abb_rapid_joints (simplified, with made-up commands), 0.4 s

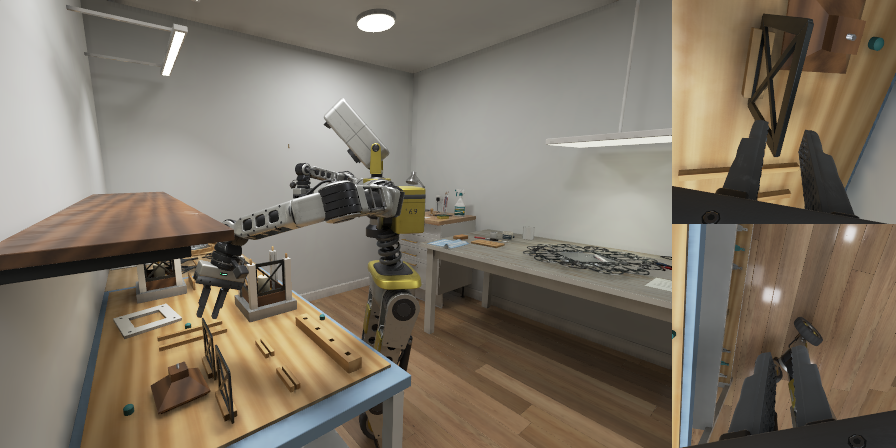R joints 134 81 -116 121 -75 102 -106, 329 -349 291, 0 0 -100, -56 -83 0, 14. L joints 101 60 -117 87 -103 61 -28, 541 409 144, 33 18 -93, 81 46 37, 26. Torso joints 483. Base. Camera 262 1139 486, -6 -98 -17, -100 6 -1
T_ROB_R: MoveAbsJ [134.0,81.5,-115.8,121.0,-75.3,102.0,-106.3], v10, fine, tool0;
T_ROB_R: g_MoveTo 14.3;
T_ROB_L: MoveAbsJ [101.0,59.6,-117.0,86.8,-103.2,61.2,-27.7], v10, fine, tool0;
T_ROB_L: g_MoveTo 25.6;
Set_torso [483.4];
Set_base [0.0,0.0,0.0];

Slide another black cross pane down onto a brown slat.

T_ROB_R: MoveAbsJ [134.0,81.4,-115.8,120.9,-75.3,102.0,-106.3], v10, fine, tool0;
T_ROB_L: MoveAbsJ [100.3,59.0,-117.0,85.5,-102.5,60.8,-28.4], v20, fine, tool0;
